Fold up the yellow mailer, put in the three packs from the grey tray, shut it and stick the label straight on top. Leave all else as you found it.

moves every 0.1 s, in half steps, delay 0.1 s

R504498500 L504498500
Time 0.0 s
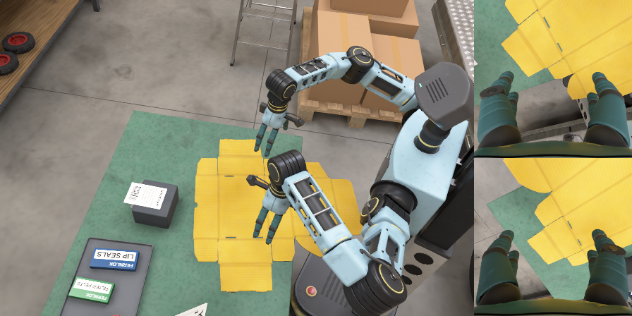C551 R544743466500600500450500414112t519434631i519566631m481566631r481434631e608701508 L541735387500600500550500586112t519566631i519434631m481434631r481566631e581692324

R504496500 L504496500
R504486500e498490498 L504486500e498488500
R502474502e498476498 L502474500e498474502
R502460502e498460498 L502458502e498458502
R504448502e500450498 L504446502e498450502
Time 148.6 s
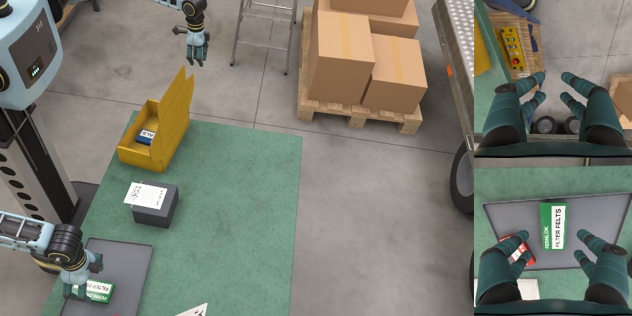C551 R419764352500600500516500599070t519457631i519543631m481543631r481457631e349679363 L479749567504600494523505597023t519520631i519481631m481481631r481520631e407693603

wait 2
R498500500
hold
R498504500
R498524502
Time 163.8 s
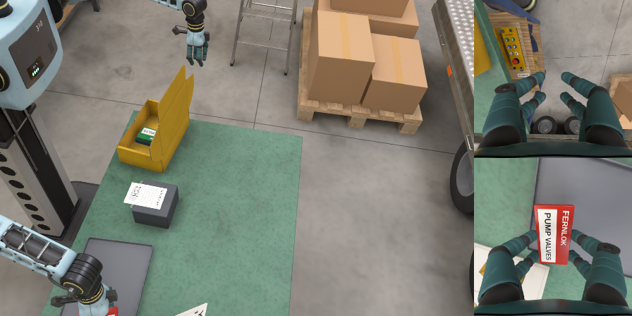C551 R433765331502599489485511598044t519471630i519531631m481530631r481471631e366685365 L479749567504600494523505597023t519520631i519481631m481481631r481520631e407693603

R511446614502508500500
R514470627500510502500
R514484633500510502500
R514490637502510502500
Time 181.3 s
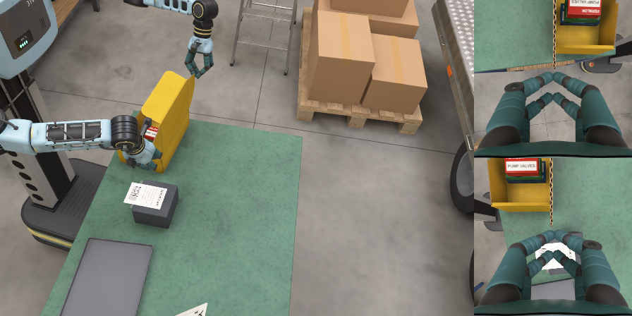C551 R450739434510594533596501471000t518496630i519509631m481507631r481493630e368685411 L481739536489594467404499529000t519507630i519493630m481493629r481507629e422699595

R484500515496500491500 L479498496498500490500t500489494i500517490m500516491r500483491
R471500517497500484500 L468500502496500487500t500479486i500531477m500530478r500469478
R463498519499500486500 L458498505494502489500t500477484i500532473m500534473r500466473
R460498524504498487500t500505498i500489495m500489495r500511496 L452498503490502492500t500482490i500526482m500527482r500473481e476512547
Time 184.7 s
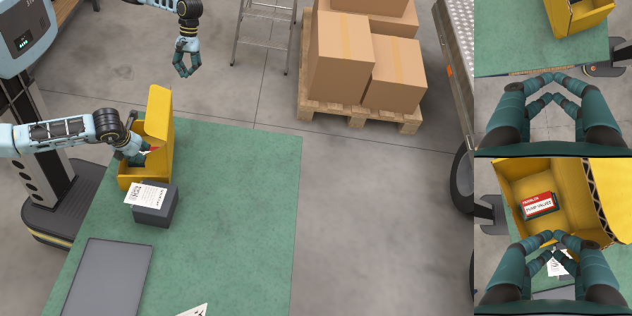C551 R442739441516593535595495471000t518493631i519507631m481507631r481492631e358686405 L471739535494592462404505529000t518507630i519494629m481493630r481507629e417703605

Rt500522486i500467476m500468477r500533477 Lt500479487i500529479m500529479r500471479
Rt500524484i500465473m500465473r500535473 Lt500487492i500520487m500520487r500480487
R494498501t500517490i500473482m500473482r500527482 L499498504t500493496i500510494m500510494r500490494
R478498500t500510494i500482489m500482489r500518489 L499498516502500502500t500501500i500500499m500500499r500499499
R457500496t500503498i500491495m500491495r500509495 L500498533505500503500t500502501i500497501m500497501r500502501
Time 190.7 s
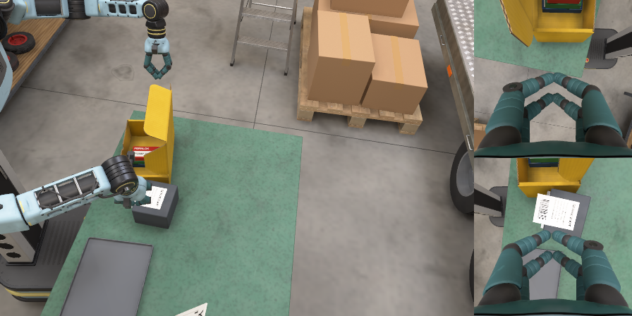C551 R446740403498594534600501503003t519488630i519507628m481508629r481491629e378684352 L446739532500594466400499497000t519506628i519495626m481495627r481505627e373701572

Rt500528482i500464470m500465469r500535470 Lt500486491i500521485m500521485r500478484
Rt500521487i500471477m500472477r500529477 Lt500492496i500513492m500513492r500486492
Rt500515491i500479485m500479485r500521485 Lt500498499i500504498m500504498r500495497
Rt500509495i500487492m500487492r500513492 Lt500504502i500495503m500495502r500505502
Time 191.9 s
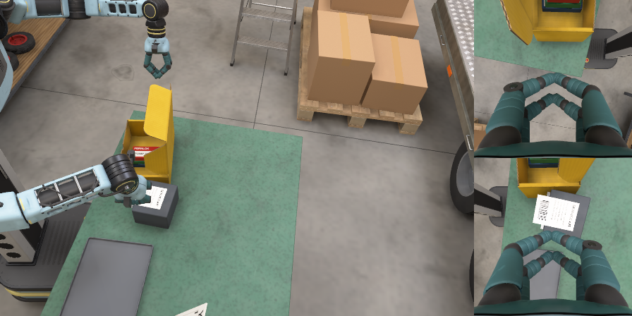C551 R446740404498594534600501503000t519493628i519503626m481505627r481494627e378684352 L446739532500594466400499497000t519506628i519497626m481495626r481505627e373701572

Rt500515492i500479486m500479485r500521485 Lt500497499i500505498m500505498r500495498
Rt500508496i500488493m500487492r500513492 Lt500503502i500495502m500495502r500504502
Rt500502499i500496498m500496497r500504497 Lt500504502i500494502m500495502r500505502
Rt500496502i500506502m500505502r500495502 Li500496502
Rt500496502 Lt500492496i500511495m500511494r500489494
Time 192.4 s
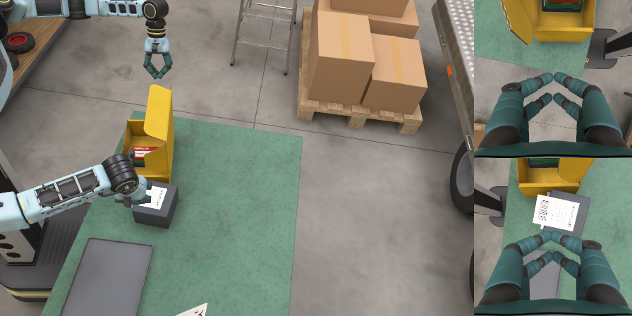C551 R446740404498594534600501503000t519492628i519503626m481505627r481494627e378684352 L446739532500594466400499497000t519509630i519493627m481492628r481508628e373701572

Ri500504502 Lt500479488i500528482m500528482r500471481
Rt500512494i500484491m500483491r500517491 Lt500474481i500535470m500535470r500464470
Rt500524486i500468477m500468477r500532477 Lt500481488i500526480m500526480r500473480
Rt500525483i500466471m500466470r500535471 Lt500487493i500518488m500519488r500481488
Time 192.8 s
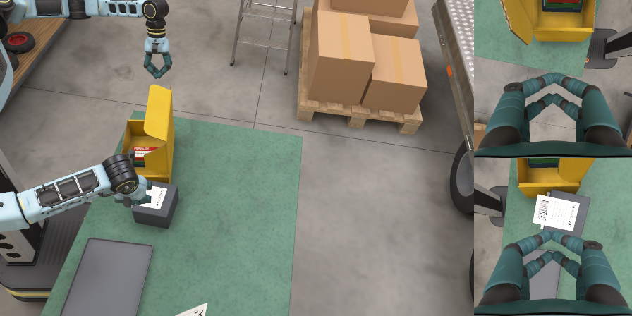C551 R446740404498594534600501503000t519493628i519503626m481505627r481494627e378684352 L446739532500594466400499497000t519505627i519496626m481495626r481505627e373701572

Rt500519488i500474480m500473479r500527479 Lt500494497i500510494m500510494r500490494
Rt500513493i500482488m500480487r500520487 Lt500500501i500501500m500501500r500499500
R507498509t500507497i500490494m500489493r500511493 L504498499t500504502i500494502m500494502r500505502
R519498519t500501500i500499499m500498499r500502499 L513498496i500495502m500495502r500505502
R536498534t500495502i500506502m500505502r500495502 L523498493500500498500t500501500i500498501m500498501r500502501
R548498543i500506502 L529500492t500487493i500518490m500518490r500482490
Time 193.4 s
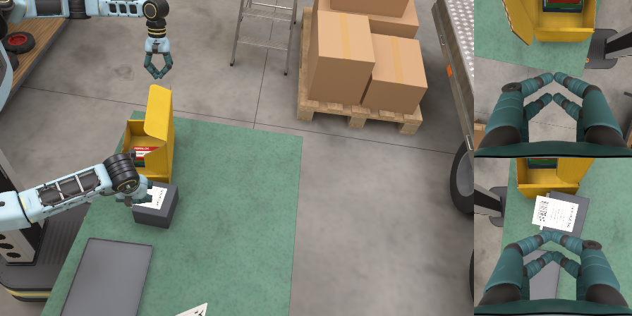C551 R447739405498594534600501503000t519492628i519504626m481505627r481494627e379684353 L447739532500594466400499497001t519509630i519492628m481491628r481509628e374701571

R555498553t500498501i500502501m500501501r500499501 L533500493t500476484i500533475m500533475r500467475
R558498557500500498500t500513493i500483490m500482489r500518490 L532500489500500498500t500476483i500533472m500533472r500467472
R552498562t500525485i500467476m500467475r500533476 L530498486t500483489i500525481m500525482r500475481
R541498567t500524483i500468472m500467471r500534471 L525498481501500496500t500489494i500517489m500517489r500483489
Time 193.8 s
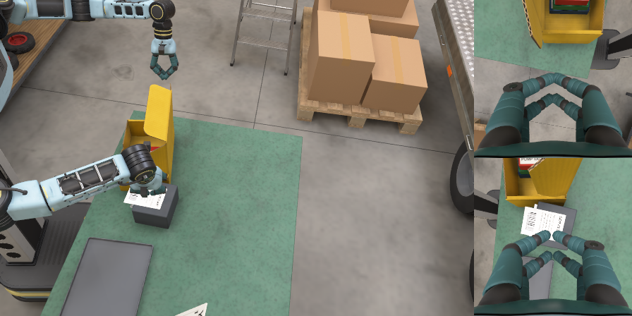C551 R456739413498594534600501503000t519492628i519504626m481506627r481493627e387685362 L453739531500594466400499497000t519505627i519496626m481495626r481505626e379700567

R527498567t500517489i500476482m500474481r500526481 L519498479t500495498i500509495m500509495r500491495
R515498563t500511494i500484490m500482489r500518489 L515498478t500501501i500499500m500499500r500501500
R506498553t500505498i500493496m500491495r500509495 L511498481t500504503i500494503m500494503r500506503
R502500543t500499501i500502501m500499500r500501500 L509498483t500504502
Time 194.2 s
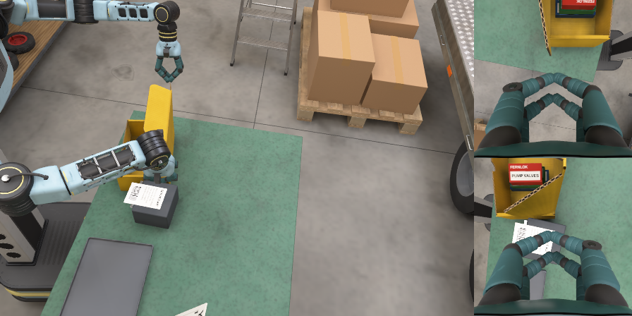C551 R462739424498594534600501503000t519492627i519502625m481505626r481495627e394686372 L457739528501594466400500497000t519507628i519495626m481494626r481506627e382700564

R500500528t500496502i500507503m500505502r500495502 L504498486t500501500i500499501m500498501r500501501
Rt500496502i500506503m500504502r500496502 Lt500487493i500518490m500518490r500481489
Rt500499501i500502502m500501501r500499501 Lt500475484i500533475m500533475r500466474
Rt500513494i500482490m500481490r500519490 Lt500476483i500533472m500533472r500467472
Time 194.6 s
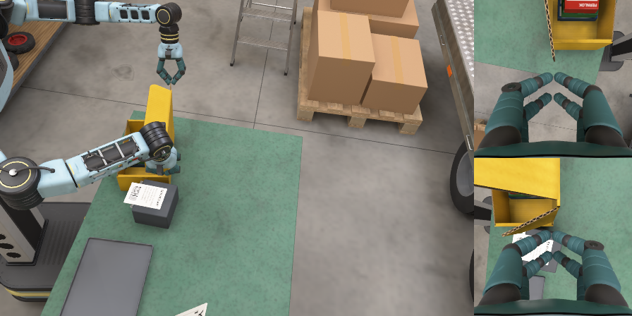C551 R463739430498594534600501503002t519489630i519507627m481508628r481491628e396686375 L459739526501594466400500497000t519507628i519494627m481493627r481506627e384699562

Rt500525485i500467475m500467475r500533475 Lt500483489i500525481m500525482r500475481
Rt500524483i500468472m500467471r500534471 Lt500489494i500517489m500517490r500483489
Rt500518489i500476481m500474480r500526480 Lt500495498i500509495m500509496r500491495
Rt500511494i500484489m500482488r500518488 Lt500501501i500499500m500500501r500501500
Rt500505497i500492495m500491494r500510494 Lt500504503i500494503m500494503r500506503
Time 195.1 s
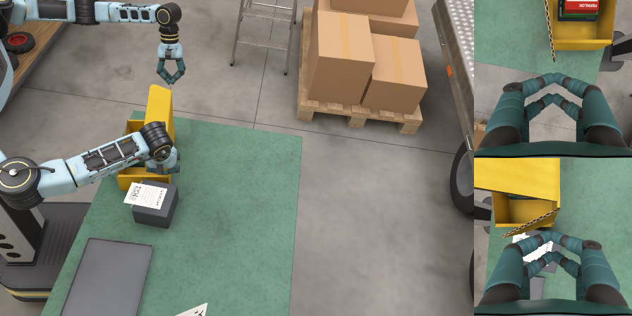C551 R463739430498594534600500503000t519493628i519502625m481504627r481495627e396686375 L459739525502594466400501497000t519507628i519496626m481494626r481505627e384699562

Rt500499501i500502501m500500499r500501500 L496498499t500504502
Rt500495502i500507503m500505502r500495502 Lt500501501i500499501m500498501r500501501
Rt500496502 Lt500487492i500518489m500519489r500481489
Rt500500501i500501502m500501501r500499501 Lt500475484i500533475m500534475r500466475
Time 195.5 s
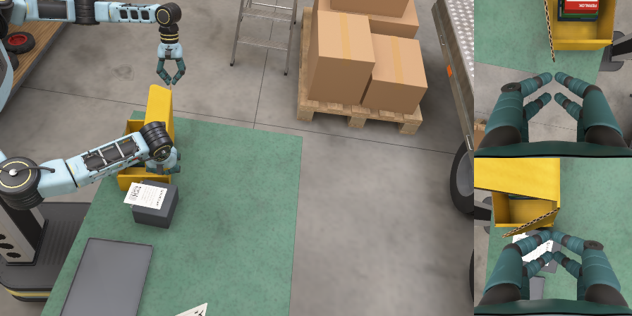C551 R463739430498594534600500503001t519489629i519506627m481508628r481492628e396686375 L459739525502594466400501497001t519509630i519492628m481491628r481509629e384699562

Rt500515493i500481489m500481489r500519489 Lt500476483i500533472m500533472r500467472
Rt500526485i500466475m500467475r500533475 Lt500483489i500525482m500525481r500475481
Rt500524483i500467472m500467472r500533472 Lt500489494i500517490m500517489r500483489
Rt500517489i500475481m500475481r500525481 Lt500495498i500508496m500509495r500491495
Rt500511494i500484489m500483489r500517489 Lt500501501i500499501m500499500r500501500
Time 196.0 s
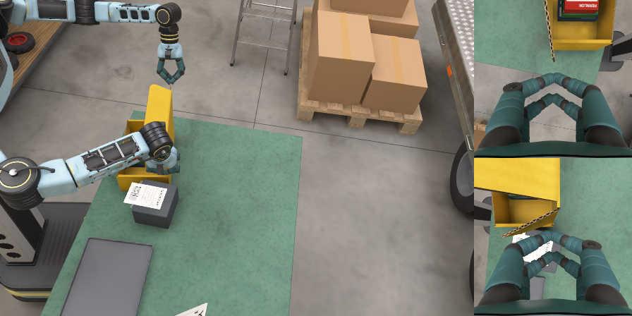C551 R463739430499594534600500503000t519493628i519503626m481504626r481495627e396686375 L459739525502594466400501497000t519506628i519496626m481495626r481505627e384700562

Rt500505497i500492495m500491495r500509495 Lt500504503i500494503m500494503r500506503
Rt500499501i500501501m500501501r500499501 Lt500503502
Rt500496503i500506503m500505503r500495503 Lt500499499i500502499m500502499r500498499
Rt500496502r500496502 Lt500485491i500521487m500522487r500478487
Rt500499500i500502500m500501500r500499500 Lt500474482i500535472m500535472r500465472
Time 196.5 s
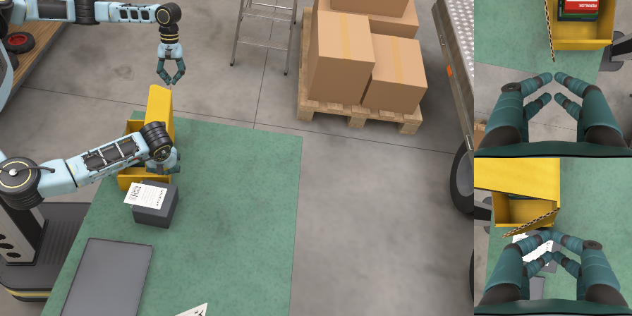C551 R463739430499594534600500503000t519490629i519505627m481507628r481492628e396686375 L459739525502594466400501497001t519509630i519492628m481490628r481509629e384700562

Rt500514493i500482489m500481489r500519489 Li500532473m500532473r500468473
Rt500525485i500467475m500466475r500534475 Lt500483489i500524482m500525482r500475481
Rt500524483i500468472m500467471r500534471 Lt500489494i500516489m500517489r500483489
Rt500518489i500476482m500474481r500526481 Lt500495497i500508495m500508495r500491495
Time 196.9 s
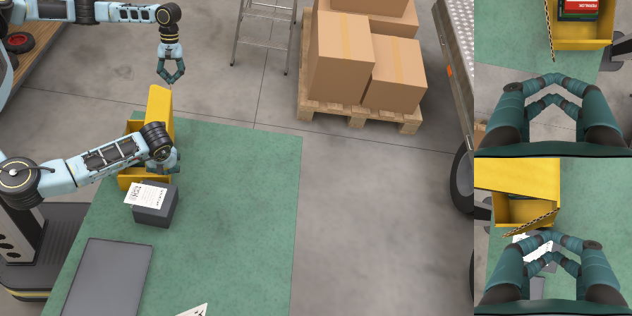C551 R463739430499594534600500503000t519493628i519502625m481504627r481495627e396686375 L459739525502594466400501497000t519506627i519496626m481495626r481505626e384700562

Rt500511493i500484489m500482488r500518488 Lt500501501i500499501m500499501r500501501
Rt500505497i500492495m500491494r500510494 Lt500504503i500494503m500494503r500506503
Rt500499501i500502501m500500499r500501500
Rt500496502i500507503m500505502r500495502 Lt500501501i500498501m500499501r500501501
Lt500486492i500518489m500519489r500481489
Rt500499500i500502501m500501501r500499500 Lt500475484i500533476m500534475r500466475
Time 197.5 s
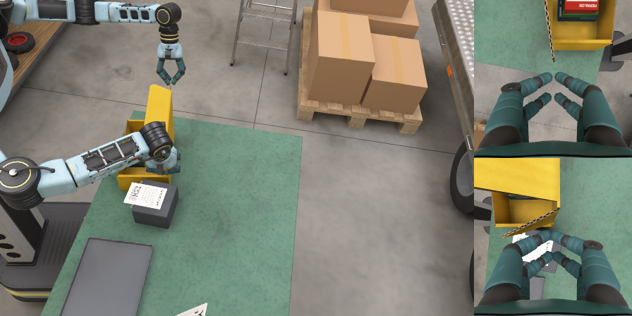C551 R463739430499594534600500503000t519490629i519505626m481507627r481493628e396686375 L459739525502594466400501497003t519510630i519491628m481490629r481510629e384700562

Rt500513494i500482490m500481490r500519490 Lt500476483i500533473m500533472r500467472
Rt500525485i500467476m500467475r500533475 Lt500483489i500525482m500525481r500475481
Rt500524484i500468473m500467472r500533472 Lt500488493i500517489m500517489r500482488
Rt500517489i500476481m500474480r500526480 Lt500495497i500508495m500508495r500491494
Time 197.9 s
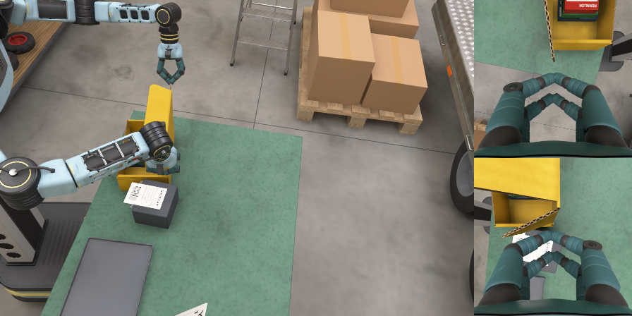C551 R463739430499594534600500503000t519493628i519503626m481505627r481495627e396686375 L459739525502594466400501497000t519506628i519497625m481495626r481505627e384700562

Rt500511494i500484489m500482488r500518488 Lt500501501i500499501m500499500r500501500
Rt500505498i500493496m500490495r500509495 Lt500504502i500494503m500494503r500505503
Rt500499501i500502501m500499500r500501500
Rt500496502i500507503m500505502r500495502 Lt500501500i500498501m500498501r500501501
Rt500496502r500496502 Lt500487493i500518489m500519489r500482489
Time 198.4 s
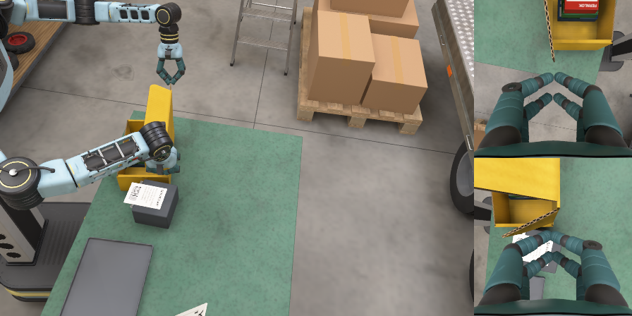C551 R463739430499594534600500503000t519492628i519504626m481505627r481493627e396686375 L459739525502594466400501497001t519510630i519492628m481491628r481509629e384700562

Rt500499500i500502501m500501500r500499500 Lt500475485i500533476m500534475r500467475
Rt500513493i500482489m500482489r500519489 Lt500476483i500533472m500533472r500467471
Rt500525484i500467475m500467475r500533475 Lt500482489i500524482m500525482r500475481
Rt500524484i500468473m500467473r500533473 Lt500488494i500516489m500517489r500483489
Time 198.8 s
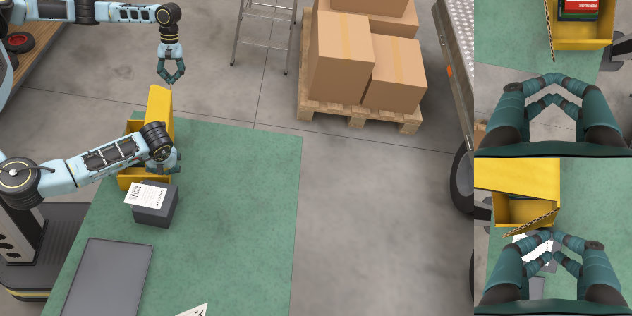C551 R463739430499594534600500503000t519492628i519505626m481506627r481494627e396686375 L459739525502594466400501497000t519506627i519497626m481495626r481505626e384700562

Rt500517490i500477483m500475482r500525482 Lt500495498i500508495m500508495r500491495
Rt500511494i500485490m500483489r500517489 Lt500501501i500499500m500499500r500501500
Rt500504498i500493496m500492495r500509495 Lt500504502i500494503m500494503r500505503
Rt500500501i500499500m500498499r500502499
Rt500497502i500504502m500502501r500498501 Lt500505502i500493503m500494503r500506503
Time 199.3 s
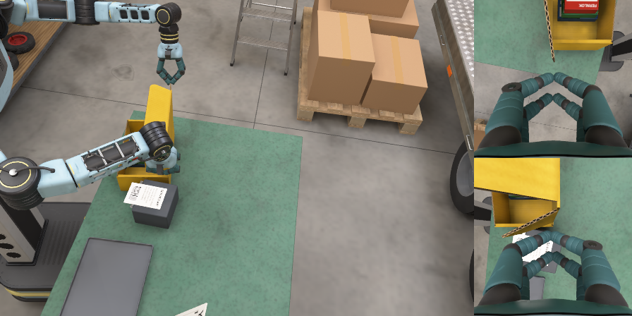C551 R463739430498594534600500503000t519492628i519503625m481505626r481494627e396686375 L459739525502594466400501497000t519509629i519493627m481491628r481508628e384700562

Rt500490503i500514504m500511503r500489503 Lt500509501i500490502m500491502r500510502
Rt500484503i500521504m500519504r500482504 Lt500512501i500487502m500488502r500513502
hold
Rt500494501i500510502m500510502r500491502 Li500494501m500495501r500505501
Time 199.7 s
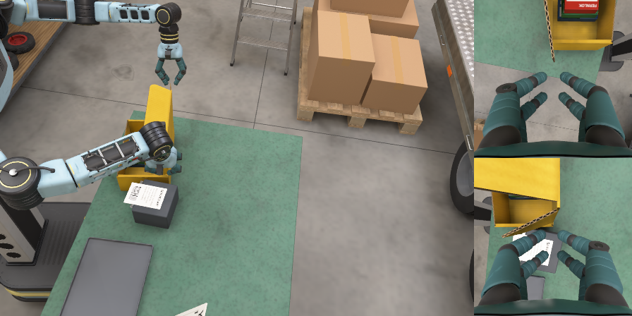C551 R463739430499594534600500503023t519479631i519518629m481518630r481482630e396686375 L459739525502594466400501497022t519520631i519481630m481481631r481519631e384700562

Ri500503501m500503501r500498501 Lt500501500i500498501r500501500
Rt500502499i500499500m500499500r500501500 Lt500499500i500500501m500501500
Rt500502499i500498500m500498500r500502500 Lt500498500i500501500r500499500
Rt500502500i500498501m500498500r500502500 Li500502500r500499500
Rt500502500i500498501m500498500r500502500 Lm500501500
Rm500498500 Lt500499500r500499500
Ri500498500r500501500 Li500501500m500501500r500499500
Rt500501500r500501500 Lr500499500
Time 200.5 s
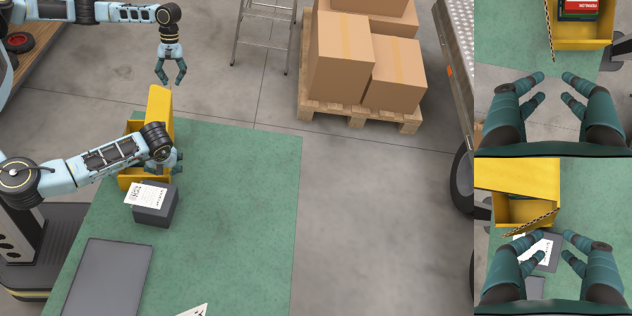C551 R463739430499594534600500503026t519479631i519521631m481521631r481479631e396686375 L459739525502594466400501497024t519520631i519480631m481480631r481520631e384700562

Rm500499500r500501500 Lt500499500i500501500m500501500r500499500
Rt500501500 Lr500499500
Rt500501500i500499500m500499500r500501500
hold
Ri500499500
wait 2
Rt500505500i500495500m500496500r500505500 Lt500495500i500505500m500505500r500495500
hold
Rt500505500i500495500m500496500r500505500 Lt500495500i500505500m500505500r500495500
Rt500505500i500495500m500496500r500505500 Lt500495500i500505500m500505500r500495500
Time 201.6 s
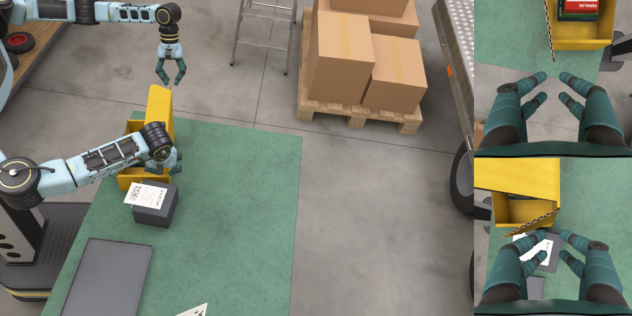C551 R463739430499594534600500503016t519484631i519516631m481517631r481484631e396686375 L459739525502594466400501497016t519516631i519484631m481484631r481516631e384700562

Rt500505500i500495500m500496500r500505500 Lt500495500i500505500m500505500r500495500
Rt500505500i500495500m500496500r500505500 Lt500495500i500505500m500505500r500495500
Rt500505500i500495500m500496500r500505500 Lt500495500i500505500m500505500r500495500
Rt500505500i500495500m500496500r500505500 Lt500495500i500505500m500505500r500495500
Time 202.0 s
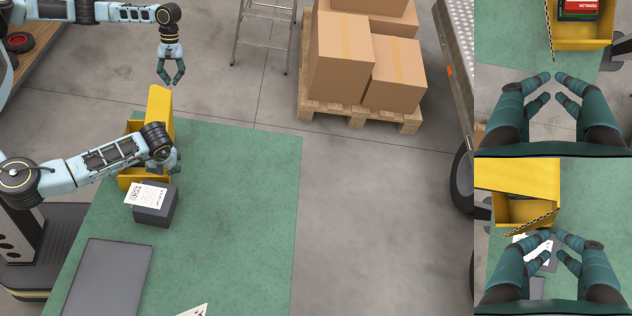C551 R463739430498594534600500503005t519490631i519511631m481513631r481489631e396686375 L459739525502594466400501497004t519510631i519489631m481489631r481511631e384700562

Rt500504500i500495500m500496500r500505500 Lt500496500i500505500m500505500r500495500
Rm500496500r500504500 Lt500497498i500504498m500504498r500496498
Rm500496500 Lt500491496i500513494m500513494r500487494
Rt500503499i500496499m500499500r500502499 Lt500496498i500506497m500506497r500494497
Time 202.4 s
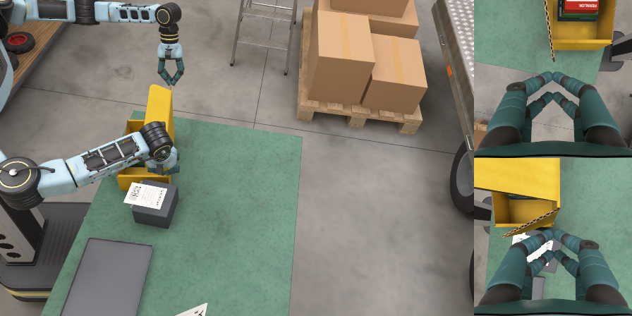C551 R463739430498594534600500503000t519494632i519507632m481508631r481494632e396686375 L459739525502594466400501497000t519505631i519493631m481494631r481506631e384700562

Rt500506498i500492497m500495498r500506497 Lm500505498r500495498
Rt500505498i500493497
Rr500505498 Li500506498
Rm500496498 Lt500497499i500505498m500504498
Rr500505498 Lr500495498
Rt500504498
Ri500494497 Lr500496498
R497498504 L497498493
R497498510 L496498487t500497499
R496498514t500503498 L494498483
R496498514 L495500481t500498499
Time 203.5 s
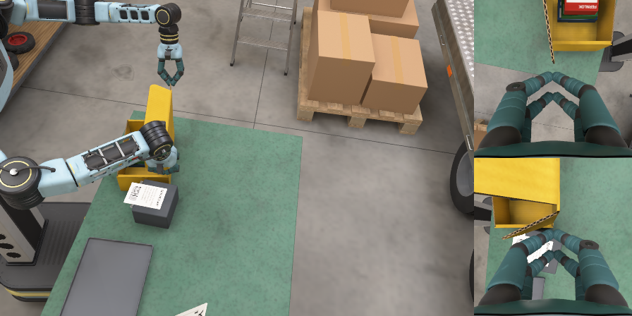C551 R463739431498594534600500503000t519495631i519507632m481508631r481495631e396686375 L458739524502594466400501497000t519505631i519493631m481494631r481506631e384700562

R496498514e506494511 L497500481i500504498
R496498514 L499498482
R494500511501500496500i500495497 L492498485501498494500m500504498
R489500508499500490500 L481498489500498488500
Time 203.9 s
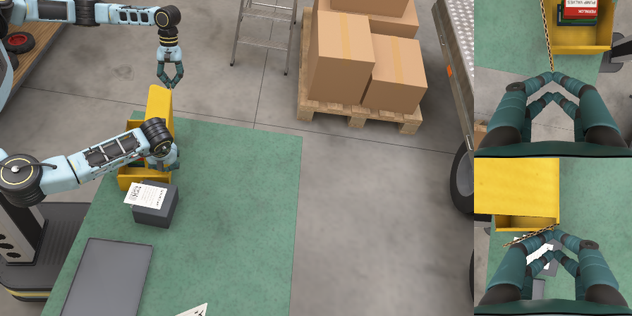C551 R463739433499594534600500503000t518494631i519507631m481508631r481495631e397685376 L458739521502594466400501497000t519506631i519493631m481494631r481506631e384700561

R485500506500500488500t500503499 L469500491498500486500r500496498
R487498504t500502499 L463500489496500487500t500492496i500513493m500513493r500487493
R494498501500500498500i500495498 L458500482493502491500t500482489i500527482m500528482r500472481
R500498502502500502500 L457500476491502495500t500473480i500539467m500539467r500461466
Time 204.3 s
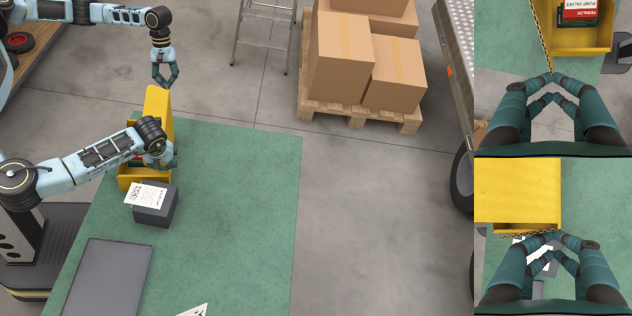C551 R461739434504594534600495503000t518494631i519507631m481508631r481495631e395685373 L454739520509593465400508496000t518504630i519495630m481494630r481505630e379702565

R502498502501500504500t501507496i500487494m500488494r500512494 L456500467486502496500t501473480i500539466m500539466r500461466
Rt501512493i500481489m500482490r500519489 L459502462484502496500t501475482i500537468
Rt501522485i500467475m500468476r500533475 L467500465486502496500i500538467r500461466
Rt501528480i500460464m500461466r500539464 Li500539466m500539466
